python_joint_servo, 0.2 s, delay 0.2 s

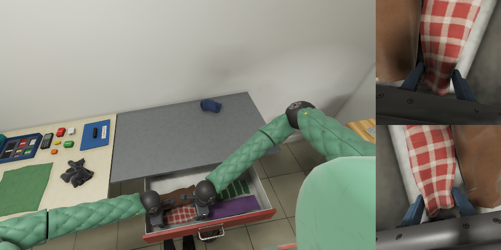R joints 68 21 -118 116 -129 56 24, 435 95 651, -4 24 -97, 99 -10 -7, 55. L joints 72 57 -122 123 -124 58 -19, 455 266 652, -8 -4 -100, -99 13 7, 56. Torso joints 711. Base. Camera 145 148 1645, 64 -13 -75, -28 -96 -7
right.servo_j([1.178, 0.373, -2.053, 2.024, -2.257, 0.975, 0.416])
right.gripper.move(0.055)
left.servo_j([1.251, 0.995, -2.132, 2.154, -2.169, 1.004, -0.337])
left.gripper.move(0.056)
torso.move(0.711)
base.move(0.000, 0.000, 0.000)

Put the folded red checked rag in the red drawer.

right.servo_j([1.202, 0.374, -2.050, 2.048, -2.237, 0.986, 0.425])
right.gripper.move(0.062)
left.servo_j([1.269, 1.010, -2.124, 2.182, -2.159, 1.026, -0.338])
left.gripper.move(0.063)
